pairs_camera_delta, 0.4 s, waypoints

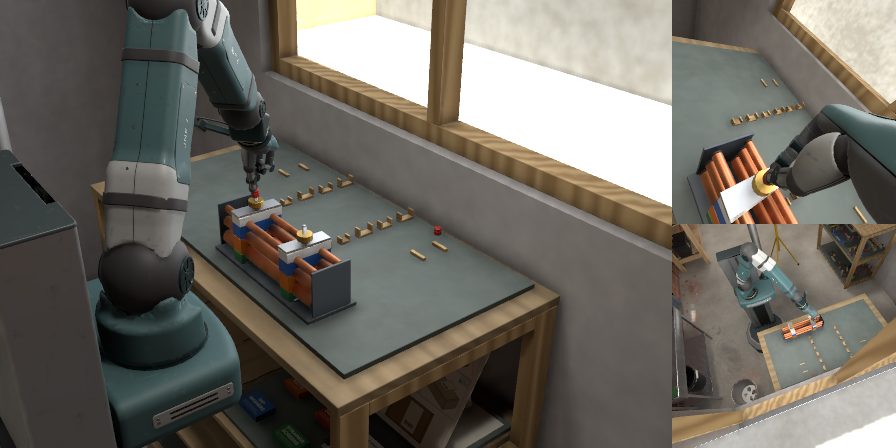R -156 -79 1570, -15 83 53, 41 -44 80, 0, tips 16 39 125, 17 48 125, 6 44 69. Base. Camera 853, -1 -88 -47

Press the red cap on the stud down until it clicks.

position x=+1 y=+1 z=+2 rotation rx=-0.1 ry=+0.0 rz=-0.2 grip=+1 thumb thumb_x=+0 thumb_y=+9 thumb_z=-3 index index_x=+1 index_y=-6 index_z=-3 middle middle_x=+0 middle_y=+0 middle_z=-1 | base forward=+0 left=+0 turn_left=+0.0
